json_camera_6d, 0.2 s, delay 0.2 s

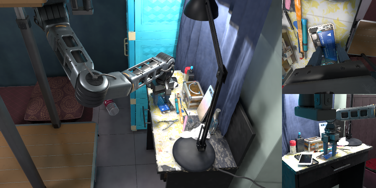R 96 31 1213, -1 73 68, -93 24 -28, 49. Camera 864, 1 -73 -68
{"arm": {"position": [0.096, 0.031, 1.213], "rotation": [0.369, 0.634, -0.680, -0.929, 0.245, -0.276], "gripper": 0.049}}

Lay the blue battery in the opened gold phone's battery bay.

{"arm": {"position": [0.096, 0.022, 1.203], "rotation": [0.369, 0.633, -0.680, -0.929, 0.245, -0.276], "gripper": 0.049}}
